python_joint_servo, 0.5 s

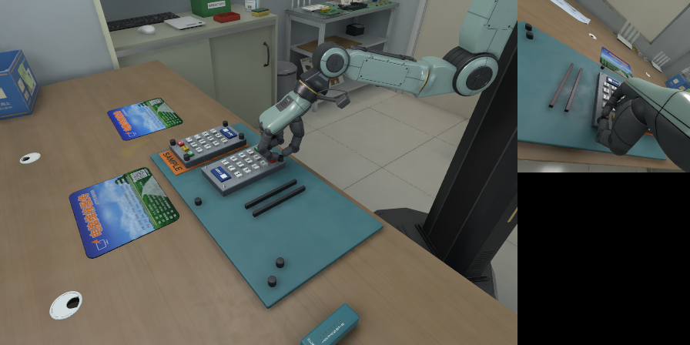R joints 1 -3 107 9 -67 -14, 553 43 41, 1 0 -100, 97 22 1, 1, tips 22 42 129, 25 69 131, 8 54 76, -13 52 67. Torso joints 670. Base. Camera 656 705 522, -6 -78 -62, -100 9 -2
arm.servo_j([0.010, -0.057, 1.866, 0.154, -1.168, -0.248])
arm.gripper.move(0.001)
arm.move_thumb(0.022, 0.042, 0.129)
arm.move_index(0.025, 0.069, 0.131)
arm.move_middle(0.008, 0.054, 0.076)
arm.move_ring(-0.013, 0.052, 0.067)
torso.move(0.670)
base.move(0.000, 0.000, 0.000)

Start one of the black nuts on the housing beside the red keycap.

arm.servo_j([-0.186, -0.065, 1.870, -0.323, -1.223, 0.524])
arm.gripper.move(0.000)
arm.move_thumb(0.023, 0.049, 0.126)
arm.move_index(0.026, 0.063, 0.128)
